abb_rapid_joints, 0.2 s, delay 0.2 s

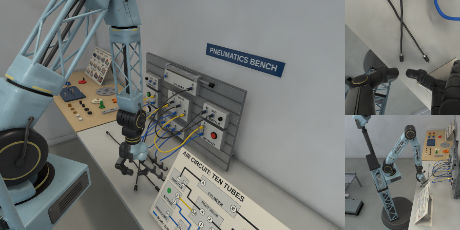R joints 20 34 -2 144 -12 1 65, 407 -142 93, 0 -2 -100, 28 -96 2, 15, tips 0 -21 158, 30 124 157, 0 18 160, -30 125 157. Torso joints 602. Base. Camera -202 -471 769, 84 25 -49, 31 -95 5
MoveAbsJ [19.9,34.4,-1.7,144.2,-12.0,0.8,64.6], vmax, fine, tool0;
g_MoveTo 15.3;
Set_thumb [0.0,-20.5,157.7];
Set_index [30.3,124.3,157.4];
Set_middle [0.0,18.1,159.9];
Set_ring [-30.3,124.9,156.7];
Set_torso [602.2];
Set_base [0.0,0.0,0.0];

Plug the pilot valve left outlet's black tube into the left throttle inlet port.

MoveAbsJ [18.6,36.6,-2.4,143.4,-11.6,-0.8,64.7], vmax, fine, tool0;
Set_thumb [0.0,-21.2,157.8];
Set_index [30.3,124.5,157.4];
Set_middle [0.0,18.4,160.1];
Set_ring [-30.3,124.6,157.1];
